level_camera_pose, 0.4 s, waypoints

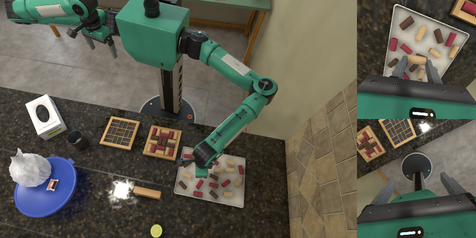R -325 614 694, 0 100 0, -89 0 45, 110. L 101 925 255, 0 100 -3, 5 3 100, 44. Base. Camera 1049, 0 87 50, 100 0 0
R419654423500600500411500545110 L525731314500600497505503600044 B500500500

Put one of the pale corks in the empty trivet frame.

L492731332499600498509502600040
